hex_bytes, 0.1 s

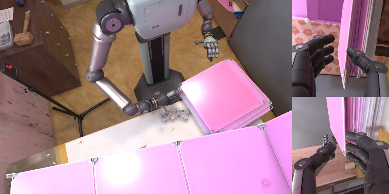R 87 1047 422, 88 25 41, -22 97 -13, 19, tips 0 -19 145, 23 18 146, 0 18 146, -23 17 147. L 319 1051 667, 3 2 -100, -6 100 2, 23, tips 0 21 145, 23 -20 146, 0 -20 146, -23 -20 146. Camera 1937, -9 93 36, 99 10 0

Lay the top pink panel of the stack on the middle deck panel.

7EA8438387F47F2815D7B8008008008008008008008008008008008008038247F37EF7D2844D02800800800800800800800800800800800800
